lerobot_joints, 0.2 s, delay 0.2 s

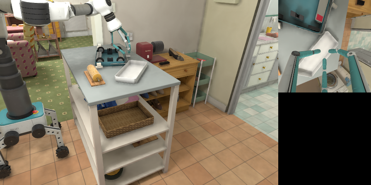R joints 85 64 -84 104 62 -75 74, 695 -424 902, 41 -14 -90, 76 -48 42, 34, tips 0 -24 199, 20 11 199, -21 11 199. Torso joints 298. Base. Camera 221 -1461 1245, 42 77 -49, 88 -47 2
{"j1.pos": 84.6, "j2.pos": 64.0, "j3.pos": -83.8, "j4.pos": 103.9, "j5.pos": 62.3, "j6.pos": -75.3, "j7.pos": 74.0, "grip.pos": 19, "thumb_x.pos": 0.0, "thumb_y.pos": -23.7, "thumb_z.pos": 199.1, "index_x.pos": 19.7, "index_y.pos": 11.5, "index_z.pos": 199.3, "middle_x.pos": -20.5, "middle_y.pos": 11.4, "middle_z.pos": 199.4, "t1.pos": 298.0, "forward.pos": 0.0, "left.pos": 0.0, "turn_left.pos": 0.0}

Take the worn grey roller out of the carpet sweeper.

{"j1.pos": 84.6, "j2.pos": 64.0, "j3.pos": -83.9, "j4.pos": 103.9, "j5.pos": 62.1, "j6.pos": -75.5, "j7.pos": 74.0, "grip.pos": 20, "thumb_x.pos": 0.0, "thumb_y.pos": -23.9, "thumb_z.pos": 199.2, "index_x.pos": 20.3, "index_y.pos": 11.4, "index_z.pos": 199.4, "middle_x.pos": -21.0, "middle_y.pos": 11.8, "middle_z.pos": 199.5, "t1.pos": 298.1, "forward.pos": 0.0, "left.pos": 0.3, "turn_left.pos": 0.0}
